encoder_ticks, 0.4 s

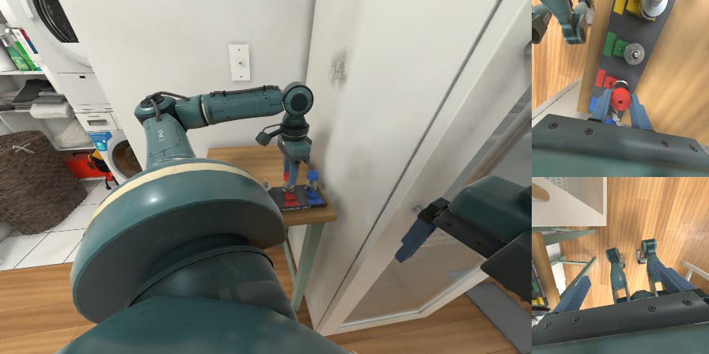R joints 111 5 -77 105 -66 98 -76, 283 56 167, 0 0 -100, 0 -100 0, 110. L joints 51 100 -39 123 102 -97 -165, 304 422 80, 0 0 -100, 20 98 0, 32. Torso joints 255. Base. Head 65 36. Camera 67 79 378, 34 73 -59, 90 -43 0
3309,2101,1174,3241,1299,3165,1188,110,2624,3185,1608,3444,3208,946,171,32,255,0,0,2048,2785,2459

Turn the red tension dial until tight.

3309,2101,1174,3241,1299,3165,1188,110,2624,3184,1608,3444,3208,945,171,43,255,0,0,2048,2784,2459
